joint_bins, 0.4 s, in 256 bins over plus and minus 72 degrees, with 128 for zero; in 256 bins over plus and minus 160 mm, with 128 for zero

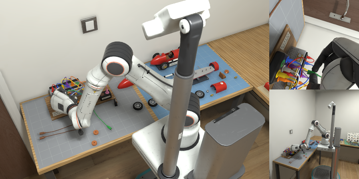R joints -51 41 117 75 -73 -72, 613 319 130, 75 -55 -36, 60 79 5, 0, tips 25 51 155, 26 78 157, 10 63 93, -15 59 84, -31 58 76. Torso joints 579. Base. Camera -463 567 1269, 58 -36 -73, -54 -84 -1

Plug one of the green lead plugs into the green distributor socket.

127 129 129 129 127 130 0 128 128 128 128 128 128 128 128 128 128 128 128 128 128 128 128 128 128 128
